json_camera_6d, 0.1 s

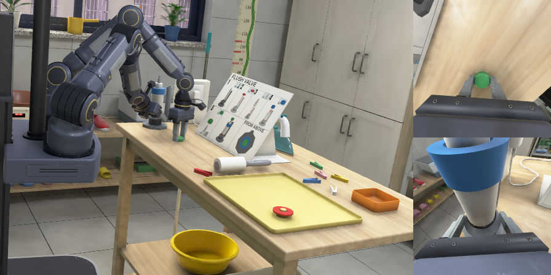R -218 -88 2271, 29 37 88, 89 22 -39, 79. L -109 0 2107, -12 96 26, -56 15 -82, 37. Base. Camera 566, 12 -96 -26
{"right": {"position": [-0.218, -0.088, 2.271], "rotation": [0.341, -0.900, 0.270, 0.895, 0.223, -0.387], "gripper": 0.079}, "left": {"position": [-0.109, 0.000, 2.107], "rotation": [0.820, 0.243, -0.518, -0.559, 0.149, -0.816], "gripper": 0.037}, "base": [0.000, 0.000, 0.000]}

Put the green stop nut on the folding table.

{"right": {"position": [-0.218, -0.088, 2.271], "rotation": [0.339, -0.901, 0.270, 0.895, 0.220, -0.388], "gripper": 0.068}, "left": {"position": [-0.109, 0.000, 2.107], "rotation": [0.820, 0.243, -0.518, -0.559, 0.149, -0.816], "gripper": 0.048}, "base": [0.000, 0.000, 0.000]}
